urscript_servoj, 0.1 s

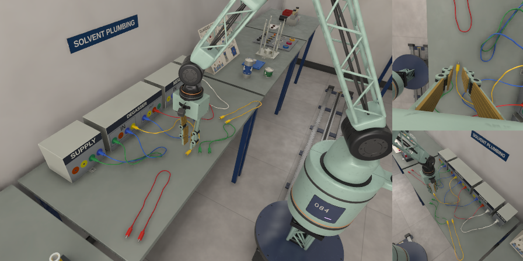R joints 69 30 118 0 32 -65, 264 -606 896, 0 0 -100, -7 -100 0, 30. Torso joints 41. Camera 959 -192 1651, -67 -37 -65, -52 85 5
servoj([1.2032, 0.5225, 2.0619, 0.0038, 0.5566, -1.1387])
rq_move(212)
set_torso([0.041])

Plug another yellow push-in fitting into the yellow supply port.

servoj([1.2094, 0.5425, 2.0756, 0.0059, 0.5228, -1.1464])
